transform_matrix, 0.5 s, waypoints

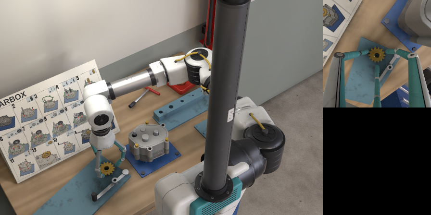R 462 65 32, 0 0 -100, -98 -21 0, 62, tips 0 -37 200, 32 19 199, -32 19 200. Base. Camera -408 406 1342, 56 -37 -74, -54 -84 1
matrix: 0.213 -0.977 0.002 0.462 -0.977 -0.213 -0.002 0.065 0.002 -0.001 -1.000 0.032; gripper: 0.062; thumb: 0.000 -0.037 0.200; index: 0.032 0.019 0.199; middle: -0.032 0.019 0.200
base: 0.000 0.000 0.000

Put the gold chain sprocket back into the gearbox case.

matrix: 0.210 -0.978 0.002 0.463 -0.978 -0.210 -0.001 0.065 0.001 -0.002 -1.000 0.019; gripper: 0.056; thumb: 0.000 -0.033 0.200; index: 0.029 0.017 0.199; middle: -0.029 0.016 0.200
